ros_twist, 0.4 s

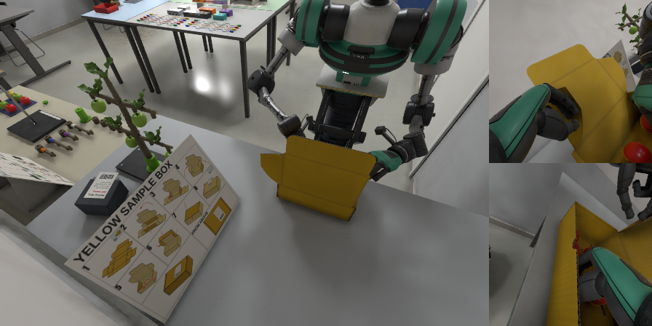R 468 -38 796, 0 0 -100, 31 95 1, 0, tips 16 43 122, 23 52 124, 6 53 124, -10 42 57, -22 41 52. L 548 93 932, 61 -46 -64, -52 38 -77, 6, tips 15 -37 124, 24 -58 126, 6 -57 126, -10 -40 66, -22 -39 60. Base. Camera 1045 14 1497, -57 -33 -75, -44 90 -6

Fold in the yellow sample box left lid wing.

right_twist: {linear: {x: 0.000, y: 0.000, z: 0.000}, angular: {x: 0.00, y: 0.00, z: 0.00}}
right_gripper: {position: 0.000}
right_thumb: {thumb_x: 0.000, thumb_y: 0.002, thumb_z: 0.000}
right_index: {index_x: -0.001, index_y: 0.000, index_z: 0.000}
right_middle: {middle_x: 0.000, middle_y: 0.001, middle_z: -0.001}
right_ring: {ring_x: 0.000, ring_y: -0.004, ring_z: 0.011}
right_little: {little_x: 0.001, little_y: -0.003, little_z: 0.009}
left_twist: {linear: {x: 0.001, y: -0.004, z: 0.000}, angular: {x: 0.00, y: 0.00, z: 0.07}}
left_gripper: {position: 0.007}
left_thumb: {thumb_x: 0.000, thumb_y: 0.000, thumb_z: 0.000}
left_index: {index_x: 0.000, index_y: 0.000, index_z: 0.000}
left_middle: {middle_x: 0.002, middle_y: 0.000, middle_z: -0.001}
left_ring: {ring_x: 0.000, ring_y: 0.000, ring_z: 0.000}
left_little: {little_x: 0.000, little_y: 0.000, little_z: 0.000}
cmd_vel: {linear: {x: 0.000, y: 0.000}, angular: {z: 0.000}}
